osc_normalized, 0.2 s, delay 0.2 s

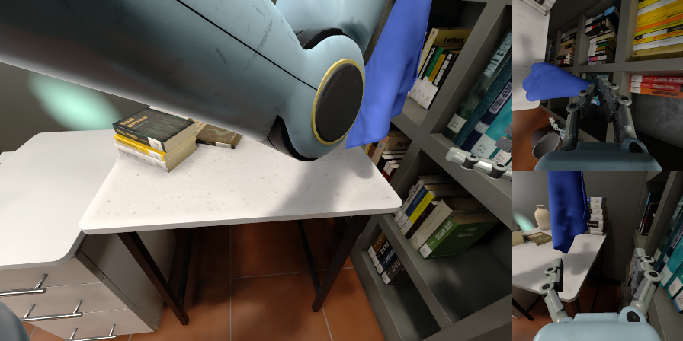R 613 -26 892, 50 86 -7, 87 -49 5, 104. L 622 154 1178, 81 -9 -58, 51 -40 77, 3. Head 40 41. Camera 139 54 1101, 58 49 -66, 64 -77 0

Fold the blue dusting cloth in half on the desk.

[0.000, 0.000, 0.000, 0.000, 0.000, 0.000, -1.00, 0.000, 0.000, 0.000, 0.000, 0.000, 0.000, 0.89, 0.000, 0.000]
